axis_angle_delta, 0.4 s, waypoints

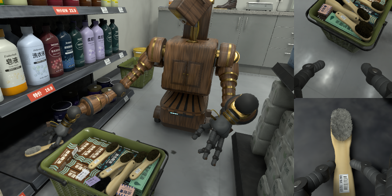R 687 -652 143, 48 -44 -76, -57 -81 11, 23, tips 0 -21 143, 23 87 141, 0 19 146, -23 77 145. L 686 146 395, 25 -60 -76, -92 -38 0, 63, tips 0 41 145, 23 -102 130, 0 -40 146, -23 -102 129. Camera 1326 135 880, -85 -28 -44, -33 94 3

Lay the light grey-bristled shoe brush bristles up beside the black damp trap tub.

right position: 0.0 0.1 0.0; rotation: -0.01 -0.16 0.99 0.6; gripper: 0.9; thumb: 0.0 2.2 -0.9; index: 0.0 0.2 -0.1; middle: 0.0 -3.5 -1.8
left position: 0.0 0.3 0.0; rotation: -0.05 -0.03 -1.00 0.4; gripper: 6.4; thumb: 0.0 0.0 0.0; index: 0.0 0.0 0.0; middle: 0.0 0.0 0.0; ring: 0.0 0.0 0.0
